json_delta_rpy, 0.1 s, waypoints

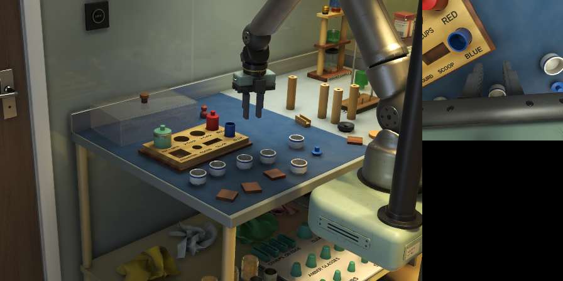R 530 -51 101, 0 0 -100, -39 -92 0, 27. Camera -627 1219 738, 66 -64 -39, -68 -73 3

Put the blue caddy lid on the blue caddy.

{"arm": {"position": {"x": -63.3, "y": -40.6, "z": -4.9}, "rotation": {"roll": 0.0, "pitch": 0.2, "yaw": 0.0}}}
